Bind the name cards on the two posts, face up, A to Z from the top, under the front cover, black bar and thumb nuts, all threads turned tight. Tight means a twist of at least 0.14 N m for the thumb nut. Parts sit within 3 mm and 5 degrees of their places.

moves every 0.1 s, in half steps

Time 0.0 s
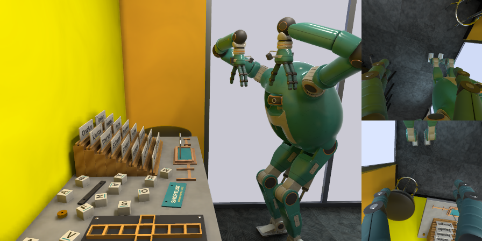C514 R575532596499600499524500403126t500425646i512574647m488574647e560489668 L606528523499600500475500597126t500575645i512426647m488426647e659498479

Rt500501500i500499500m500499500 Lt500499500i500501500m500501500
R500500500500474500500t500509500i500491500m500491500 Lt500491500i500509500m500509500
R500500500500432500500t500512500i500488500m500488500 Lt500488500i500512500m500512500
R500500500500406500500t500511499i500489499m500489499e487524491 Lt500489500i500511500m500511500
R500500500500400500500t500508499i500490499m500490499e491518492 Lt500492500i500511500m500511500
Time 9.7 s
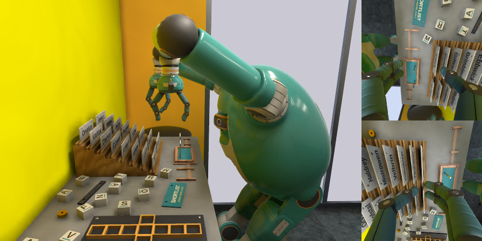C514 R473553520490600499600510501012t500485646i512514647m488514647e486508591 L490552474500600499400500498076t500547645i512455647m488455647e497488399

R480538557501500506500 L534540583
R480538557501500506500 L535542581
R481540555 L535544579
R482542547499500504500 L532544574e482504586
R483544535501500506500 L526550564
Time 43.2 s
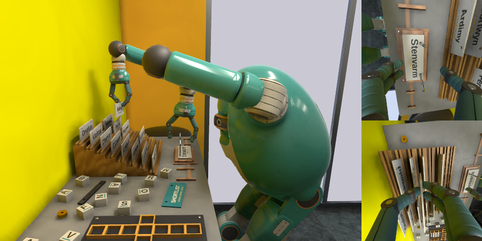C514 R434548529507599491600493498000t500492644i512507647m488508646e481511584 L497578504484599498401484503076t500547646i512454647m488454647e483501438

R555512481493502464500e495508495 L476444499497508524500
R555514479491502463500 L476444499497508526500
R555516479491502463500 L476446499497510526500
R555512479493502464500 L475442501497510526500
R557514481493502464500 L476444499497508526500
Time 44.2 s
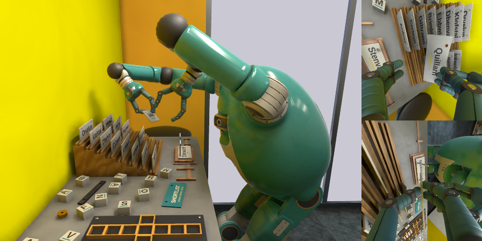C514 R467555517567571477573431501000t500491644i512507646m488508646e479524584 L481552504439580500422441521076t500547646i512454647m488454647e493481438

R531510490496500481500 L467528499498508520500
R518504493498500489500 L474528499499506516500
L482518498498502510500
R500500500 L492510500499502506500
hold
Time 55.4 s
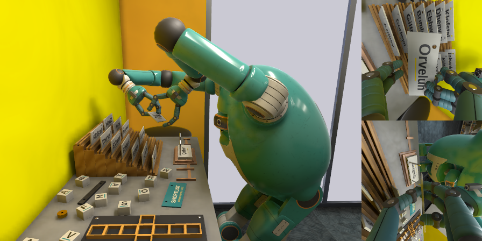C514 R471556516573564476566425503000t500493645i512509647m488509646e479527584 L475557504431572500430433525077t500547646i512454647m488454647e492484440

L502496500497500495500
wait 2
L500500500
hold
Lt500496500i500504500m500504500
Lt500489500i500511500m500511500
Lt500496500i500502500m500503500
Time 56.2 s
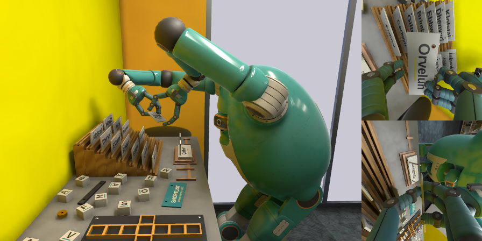C514 R471556516573564476566425503000t500493645i512509647m488509646e479527584 L475556504432574499429435526068t500543646i512458647m488458647e492483440

Lt500499500i500502500m500502500
Lt500499500i500501500m500501500
Rt500509496i500488494 Lt500493499i500506499m500506499
Lt500497500i500503500m500503500
Lt500498500i500502500m500502500
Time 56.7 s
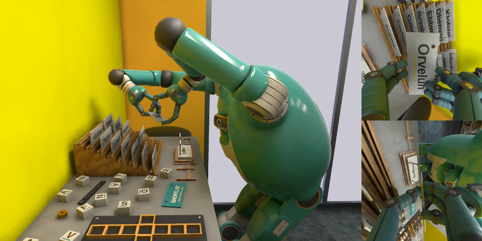C514 R471556516573564476566425503000t500493645i512508646m488509646e479527584 L475556504432574499429435526057t500537645i512463647m488463646e492483440

Lt500493499i500506499m500506499
Lt500497500i500502500m500502500
Lt500493499i500505500m500505500
Lt500501500i500501500m500500501
Li500501500
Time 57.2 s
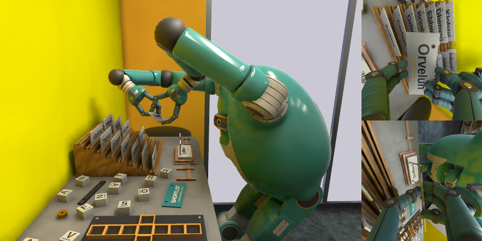C514 R471556516573564476566425503000t500493645i512508646m488509646e479527584 L475556504432574499429435526054t500535645i512465647m488465647e492484440

Rt500507497i500491496m500492497
Rt500502499i500497499m500497499
Rt500499500i500501500m500501500
Rt500498500i500502500m500502500
Rt500497500i500503500m500503500
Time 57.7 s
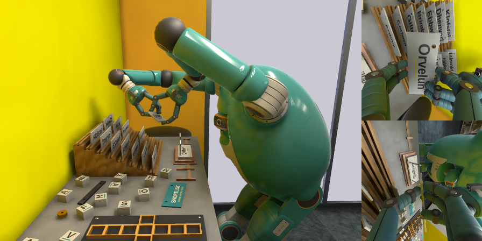C514 R471556516573564476566425503003t500490645i512510647m488511647e479527584 L475556504432574499429435526055t500537645i512464647m488464647e492484440

Rt500496500i500504500m500504500
Ri500503500m500503500
Rt500497500
R498498502t500498500 L502502500t500500501
R485490505500500502500t500498500 L511508496500498498500
R471482512501500506500 L520516494501498496500
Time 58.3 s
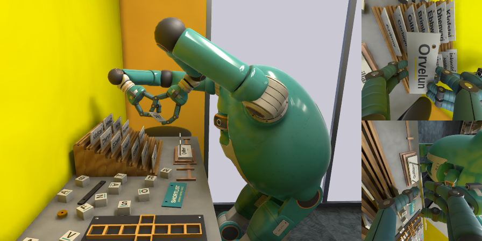C514 R470555516573564475567425503011t500486645i512513647m488514647e478526584 L476557503433574499428435525056t500537646i512465647m488465647e492484440

R463486521504500519500e502472498 L529520496502496488500t500499500e499502504
R460494526508498530500e509466508 L533518499502494480500
R461500529509498535500 L533514501503492474500
R461504529509498535500 L528514502504490472500t500499499
R462504527509496535500 L524514501504490472500
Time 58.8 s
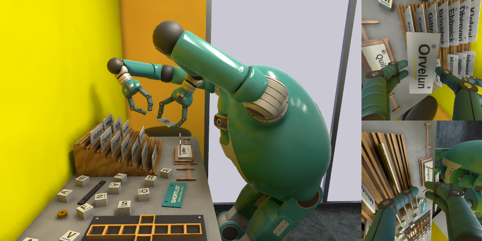C514 R459554523554582481584445499012t500485645i512513647m488514647e480519585 L485562503448585498416449519055t500537646i512465647m488465647e490486440

R464504527509496535500 L526512501504490472500
R464504527509498537500 L526512501504490472500
R464506527509498537500 L526512503504490472500t500499500
R463506529509496535500 L526514503504490470500
R464506527507498534500e516484522 L526514503504490472500
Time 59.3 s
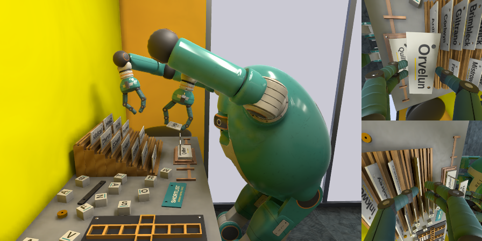C514 R449556530527596489596473498012t500485645i512513647m488514647e483516590 L492565503470595497405471510055t500537645i512465647m488465647e487492436

R465510523507498534500e519486524 L524514501504490472500
R469514522509498537500 L526514501504492472500
R472522517509498535500 L526522501505492475500
R475528511508498532500 L522530501504492478500i500501500
R482526507507498526500 L516530501501496486500
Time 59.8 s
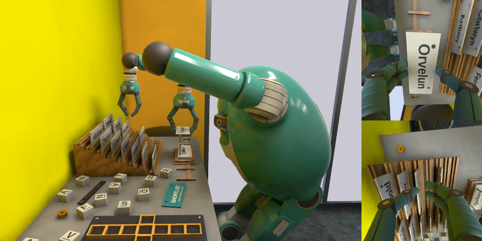C514 R438561537491600498600509500012t500485645i512513647m488514647e488515596 L500571504497600500400497500055t500537645i512465647m488465647e483501433

R489520502504498519500 L510528502
R496512499 L504518499t500498500
hold
R500500500500500500500 Li500502500
Lm500501499
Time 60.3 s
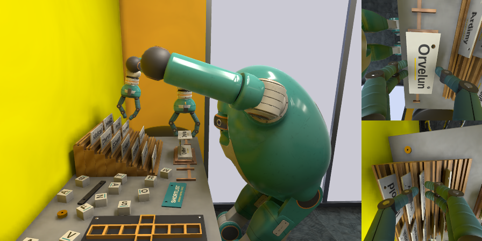C514 R437564537483599500598517501012t500485645i512513647m488514647e489516598 L501575504500600500400500500055t500536645i512465647m488464647e482503434

Lt500499500
hold
hold
R498506500 L500502502502498500500
R498514500 L498506502
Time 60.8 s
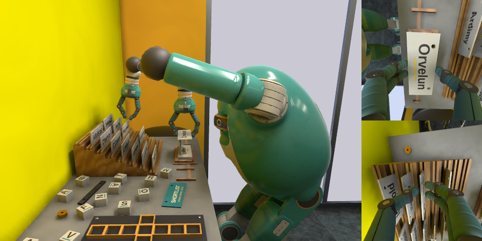C514 R437564537483599500599517501012t500485645i512513647m488514647e489516598 L501575504500600500400500500054t500536646i512465647m488465646e482503434

R496522499 L498510500
R496526497 L500512500
R496524499 L500512500
R498518500 L500510500e500498500
L500506500
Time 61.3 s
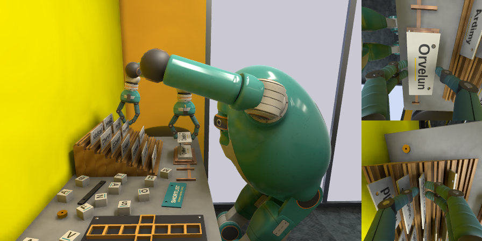C514 R436570537483599500599517501012t500485645i512513647m488514647e488518598 L501578504500600501400500499054t500536646i512465647m488465646e482505434

R500502500
Lm500501500
hold
Rt500503500i500496500m500495500 L500502500
Rt500504500i500495500 L500514500
Rt500504500i500495500m500495500 L502530500500500502500
Rt500504500i500495500m500494500 L502544500499500504500m500501501
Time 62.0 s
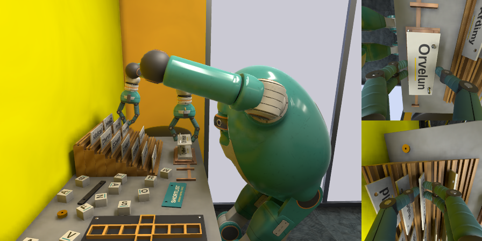C514 R436570537483599500599517501004t500488645i512509647m488510647e488519598 L501582504499600501400499499054t500536646i512465647m488465646e481506435

Rt500504500i500495500m500494500 L500552498499500504500
Rt500502499i500498499m500498499 L500544498
Rt500506497i500496497m500496497 L500532500502500502500m500501500
Rt500511494i500492495m500492495 L500516500
Rt500512494i500491496m500491496
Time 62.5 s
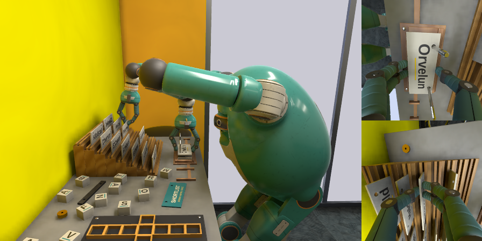C514 R436570537483599500599517501000t500490645i512507646m488507646e488519598 L501592504497600501400497499054t500536646i512465647m488465647e480511437

L500500500m500501499
hold
R500496500m500491496 Lt500503500i500497500m500496499
R502480500 Lt500511500i500489500m500488500
R506458499 Lt500513500i500487500m500488500
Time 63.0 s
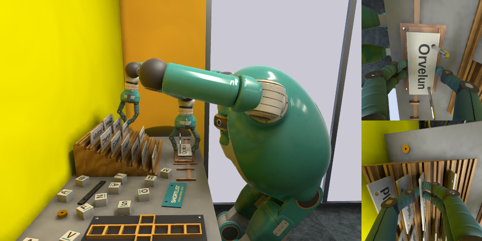C514 R436569537483599500599517501000t500491644i512507646m488507646e488518598 L501592504497600501400497499062t500540646i512462647m488461646e480511437

R516436493497500493500e499470494 Lt500508500i500492500m500493500
R527428487497502483500e497466485 L500496500t500502500e502496502
R537450479495502474500 L500484500e502490498
R540482475493502466500 L496466499500502502500e505478497
R540494474491504463500 L487442502498504512500
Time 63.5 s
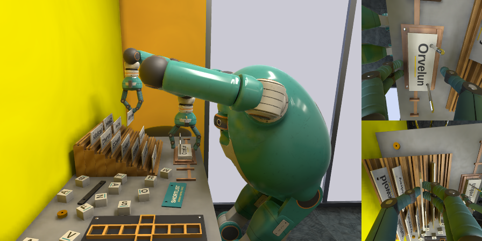C514 R444555533501600496600499499000t500491644i512507646m488507646e487512594 L501588504496600501400496500077t500547646i512454647m488454647e481509436

R540502474489504463500 L480430500496506522500
R540502474489504463500 L473426501496510528500
R540502474491502463500 L471428500496510530500
R540504474491502465500 L469430500496510532500
R538504473491504465500 L469430500496510532500
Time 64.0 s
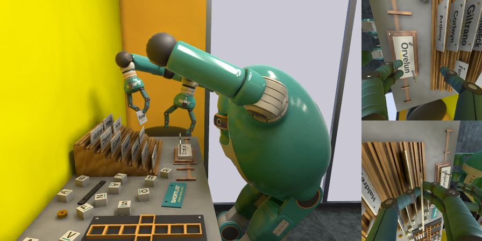C514 R456556525534593486594465498000t500491644i512507646m488507646e483516589 L493568504470595499405471508076t500547646i512454647m488454647e487492438

R540504475491504463500 L469430500496510532500
R540504474491504463500 L469434500496510532500e531450500
R540504474491502465500e492520490 L465446499496510530500e529458500
R538502475490502467500e493518493 L464462499496512530500
R530502482493504474500 L460492498496510530500
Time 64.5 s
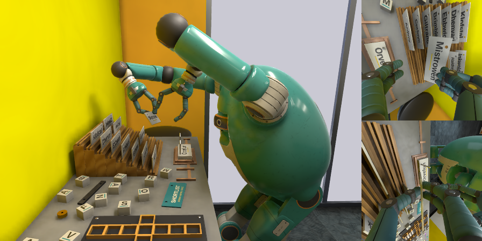C514 R467556518560577478579438500000t500491644i512507646m488507646e480522586 L484552504446584499417447518076t500547646i512454647m488454647e494481437

R521504486496502481500 L458520497494510527500
R510500492496500489500 L465530499496508522500
R502500498 L476524499499504516500
L488514500500502508500
hold
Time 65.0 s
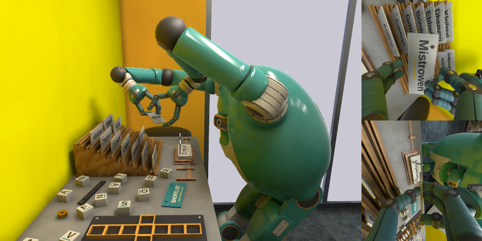C514 R471556516569568475570429501000t500491644i512507646m488507646e480525586 L475557503430571501431432525076t500547646i512454647m488454647e492483441

hold
hold
hold
L498502500503504507500t500492500i500508500m500508500
L498506500506506511500t500498500i500501500m500501500
Lt500494500i500504500m500505500
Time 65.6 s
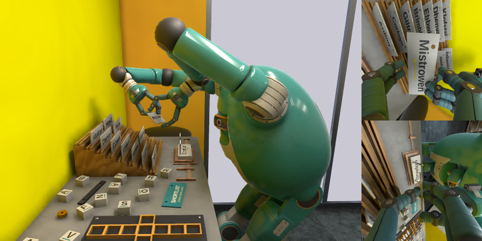C514 R471556516569568475571429501000t500491644i512507646m488507646e480525586 L475557504426567505436428525069t500543646i512457647m488457647e492483441

Lt500496500i500505500m500505500
Li500505500
Lt500495500i500505500m500505500
Lt500498500i500501500m500501500
Lt500493499i500506499m500506499
Lt500497500i500502500m500502500
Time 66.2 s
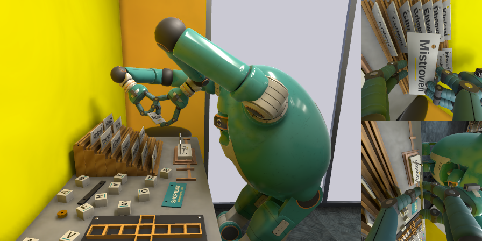C514 R471556516569568475571429501000t500491644i512507646m488507646e480525586 L475557504426567505436428525058t500537646i512462647m488463647e492484441

Lt500492498i500506499m500506499
Lt500501500i500501500m500500501
hold
Rt500507497i500493497m500493497
Rt500502499i500498499m500498499 Lm500501500
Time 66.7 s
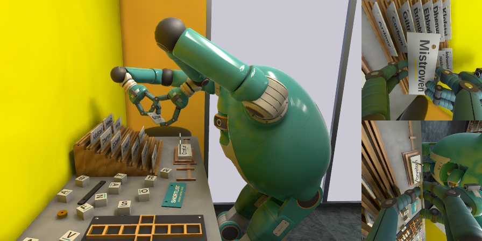C514 R471556516569568475571429501000t500491644i512507646m488507646e480525586 L475557504426567504435428525055t500537645i512465646m488464647e492484441

Rt500499500i500501500m500501500
Rt500498500i500502500m500502500
Rt500497500i500503500m500503500
Rt500497500i500503500m500503500
Rt500498500i500504500m500504500 Lt500499500
hold
R498498500t500499501 L502502500
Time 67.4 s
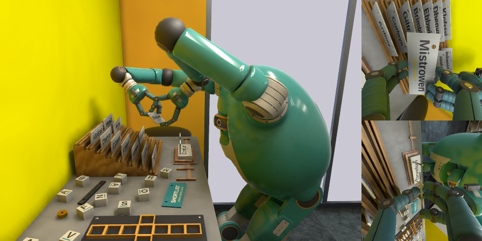C514 R471556516569568475571429501009t500487644i512513646m488512646e480525586 L475557504426567505435428525055t500537645i512465646m488465647e492484441

R487490502502500502500 L511510496
R473480503501500504500t500499501i500501500m500501500 L522520494501500496500
R455480489503498515500t500499500 L529520496501496486500
R442486474507498528500 L533518499501492476500t500499500
R437490467510498533500e484466448 L531514500502490470500e494506489
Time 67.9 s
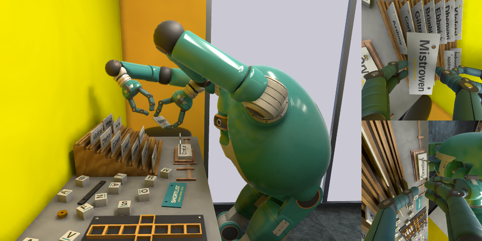C514 R462553513561576477578438500012t500485645i512514646m488514646e477521579 L481562503433574503428434522055t500537646i512465646m488465647e491486441

R440492465510496533500e486464448 L528510502503490468500e495506487
R440494463509496535500 L528508502503490468500
R442496466509498535500 L526510501502490470500
R440494465509498535500 L526510503502490470500
R442494466507498534500 L526510503502490470500t500498500
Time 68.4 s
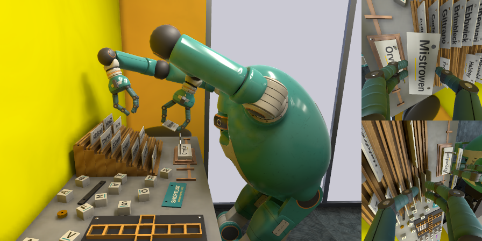C514 R444551504534593487594465498012t500485645i512514646m488514646e474513565 L489565503458591500410458513055t500537646i512465646m488465647e488489438

R442496466507496534500 L526510501502490470500
R442496466509496535500e499474455 L524510501502490470500
R442496466509498535500 L524512503503490468500
R441498468509498535500 L526512503502490470500t500499500
R448512473507498534500 L526518501502490472500i500502500m500501499
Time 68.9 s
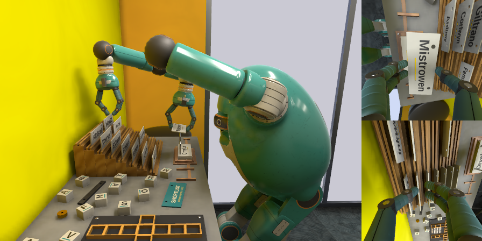C514 R427550495503600495600497499012t500485645i512514646m488514646e473508552 L497568504486599499401486504055t500536646i512465647m488465647e485496435

R457522479508498532500 L524526501503492474500
R470526488507498526500 L518530502502494482500
R483524494505498517500 L510530500
R494514501 L504520499500500498500
R500504502500500502500 L502506500
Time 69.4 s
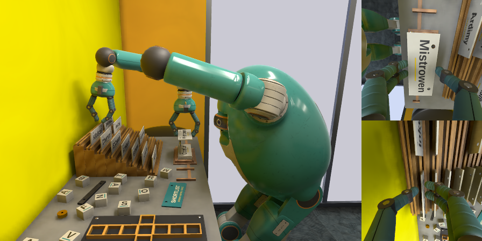C514 R419556492483599500599517501012t500485645i512514646m488514646e473509551 L501575504500600500400500499054t500536646i512465647m488465646e482503434

hold
hold
hold
R500506500 L498502500m500501500
R500514500 L498506502
R500522500 L498510502500498500500
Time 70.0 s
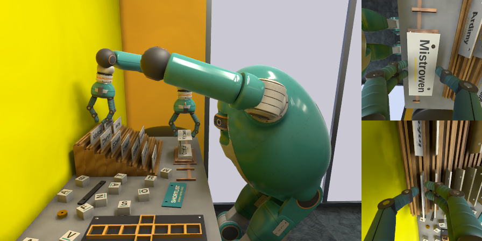C514 R419557492483599500599517501012t500485645i512514646m488514646e473510551 L501576504500600500400500499054t500536646i512465647m488465646e482504434

R500526500 L500512500
R498524500 L500512500t500498499
R498516500e502498502 L500512500m500501500
Re502498502 Lm500501501
R500500500 Lt500499500
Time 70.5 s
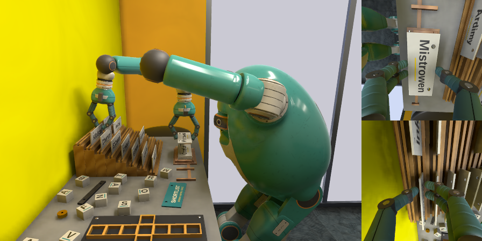C514 R419562492483599500599517501012t500485645i512514646m488514646e472512552 L501579504500600500400500499054t500536645i512465647m488465647e481505434

R500502500
hold
Rt500504500i500496500m500496500 L500502500
Rm500495500 L500514500
Rt500504500i500496500 L500528498
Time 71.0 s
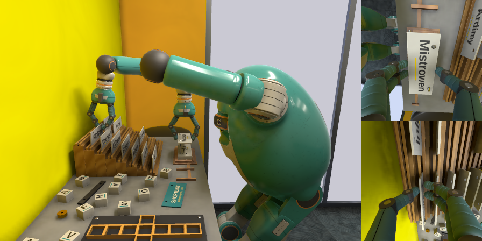C514 R419562492483599500599517501008t500487645i512512646m488512647e472512552 L501579504500600500400500499055t500536645i512465647m488465647e481506435

Rt500504500i500495500m500495500 L500540498498500500500
Rt500504500m500495500 L500548500m500501499e496518511
Rt500500501i500495500m500498500 L500542500t500498500e498514512
Rt500503499i500498499m500498499 L500530500e497516505
Rt500508496i500495497m500495497 L500514500
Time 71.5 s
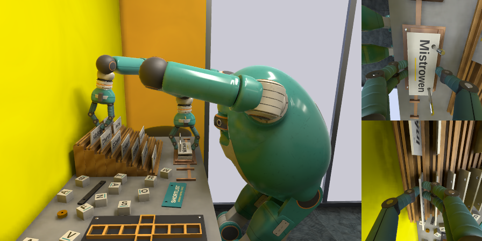C514 R419562492483599500599517501001t500489646i512508647m488508647e472512552 L501591504500600499400500499054t500536645i512465647m488465646e480511437

Rt500513493i500493496m500491496
Rt500513494i500492496m500491496
Ri500491496m500490496 L500500500
R500496500 Lt500503500i500497500m500496500
R502478500 Lt500511500i500488500m500488500
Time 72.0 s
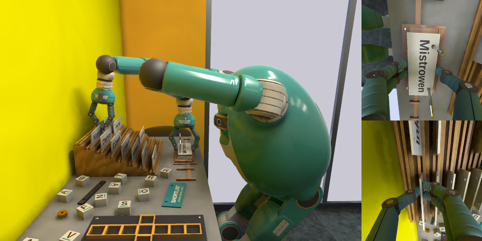C514 R419562492483599500599517501000t500491645i512507646m488507646e472512552 L501591504500600499400500499055t500537645i512465647m488464646e480511437

R508458502 Lt500513500i500486500m500488500
R521438506497500493500 Lt500508500i500492500m500493500
R536432514497502485500 L500496500
R550456523495502474500 L498482500500502502500i500501500
R559490529490502467500e503500537 L496464499499502504500e502492498
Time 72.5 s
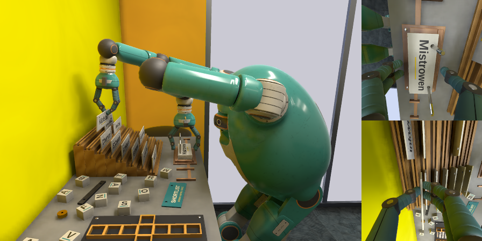C514 R427548494494600497600506500000t500491645i512507646m488507646e474506554 L501589504499600499400499499077t500548645i512453647m488454647e480510437

R561510533491504463500e501512543 L487444502498504512500e512456500
R561512533491504463500e499520543 L479430502498508522500
R563512531489502463500e501522545 L473426501498510530500
R563514531491502463500 L472432498496510532500
R561514531491504463500 L469432500496510532500
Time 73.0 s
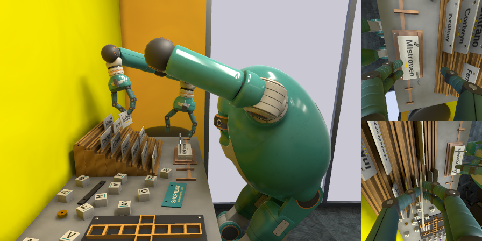C514 R445551503527596488596473498000t500491645i512507646m488507646e475512567 L495572504478598498403478506077t500548645i512454647m488454647e485496437

R561512531489504463500 L469432502497512532500
R561514533492502462500 L469434500497512532500
R561514531491502463500 L470436498496510532500
R561514531491504463500e513530546 L467446499496510532500
R559512531491502465500e515526544 L463464501497512532500
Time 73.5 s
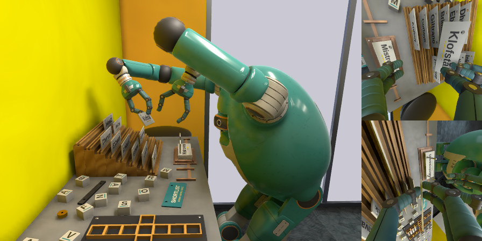C514 R463555512557579479581441499000t500491645i512507646m488507646e477521580 L486553504449586498415450517077t500548645i512454647m488454647e492483437

R548512524493502472500e517522538 L459496500498512530500
R533510517496502481500 L458522497496510528500
R517504508496500489500 L464528499497508524500
R504502503499500496500 L476526499499504516500
L488514500500502508500
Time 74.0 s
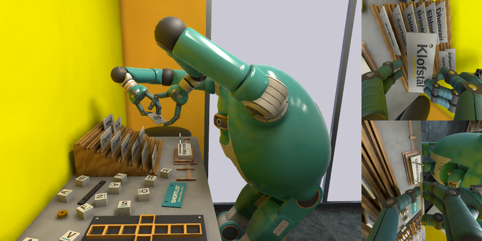C514 R471556516569568475571429501000t500491645i512507646m488507646e480525586 L475556504430572501431432525077t500548645i512454647m488454647e492483440

hold
hold
hold
hold
L500504498504500503500t500492500i500508500m500508500
L502506498505502505500t500498500i500501500m500501500
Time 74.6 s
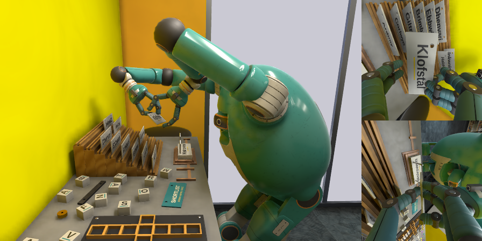C514 R471556516569568475571429501000t500491645i512507646m488507646e480525586 L475557504430571502432431525076t500547646i512454647m488454647e491484440

L502504498504502503500t500494500i500504500m500505500
Lt500496500i500505500m500505500
Li500505500
Lt500495500i500505500m500505500
Lt500497500i500502500m500502500
